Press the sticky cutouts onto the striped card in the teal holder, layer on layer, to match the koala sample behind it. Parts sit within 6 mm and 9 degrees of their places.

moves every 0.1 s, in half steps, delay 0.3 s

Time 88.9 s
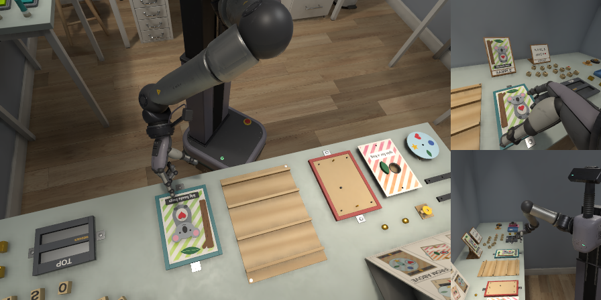C561 R481650312561573469448508415061t512490603i513589604m506537562r492534555e520570346

hold
hold
hold
hold
hold
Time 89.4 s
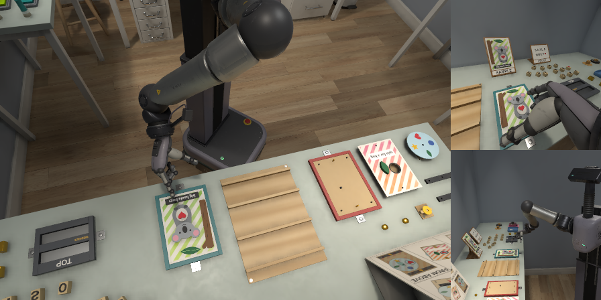C561 R481650312561573469448508415061t512490603i513589604m506537562r492534555e520570346

done
